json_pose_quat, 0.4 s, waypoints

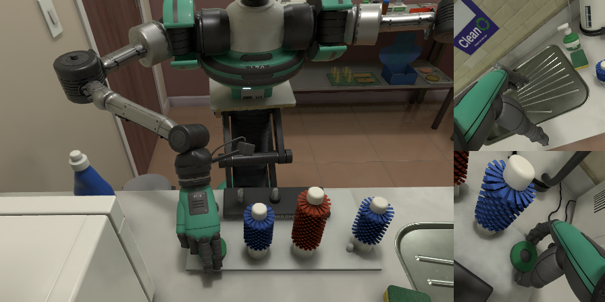R 577 -151 25, -2 0 -100, 100 8 -2, 63, tips 15 8 125, 23 87 126, 6 86 125, -10 41 66, -22 39 59. L 518 354 322, 0 0 -100, -100 0 0, 96, tips 15 12 123, 21 -106 124, 4 -106 125, -13 -107 122, -28 -104 102. Camera 909 -119 546, -76 2 -64, 6 100 -4
{"right": {"position": [0.577, -0.151, 0.025], "rotation": [0.006, -0.679, -0.734, 0.006], "gripper": 0.063, "thumb": [0.015, 0.008, 0.125], "index": [0.023, 0.087, 0.126], "middle": [0.006, 0.086, 0.125], "ring": [-0.010, 0.041, 0.066], "little": [-0.022, 0.039, 0.059]}, "left": {"position": [0.518, 0.354, 0.322], "rotation": [0.000, 0.707, -0.707, 0.000], "gripper": 0.096, "thumb": [0.015, 0.012, 0.123], "index": [0.021, -0.106, 0.124], "middle": [0.004, -0.106, 0.125], "ring": [-0.013, -0.107, 0.122], "little": [-0.028, -0.104, 0.102]}}

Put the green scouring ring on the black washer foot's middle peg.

{"right": {"position": [0.578, -0.151, 0.022], "rotation": [0.008, -0.680, -0.733, 0.004], "gripper": 0.057, "thumb": [0.015, 0.012, 0.125], "index": [0.023, 0.084, 0.126], "middle": [0.006, 0.083, 0.125], "ring": [-0.010, 0.041, 0.063], "little": [-0.021, 0.040, 0.057]}, "left": {"position": [0.519, 0.354, 0.321], "rotation": [0.000, 0.708, -0.707, 0.001]}}
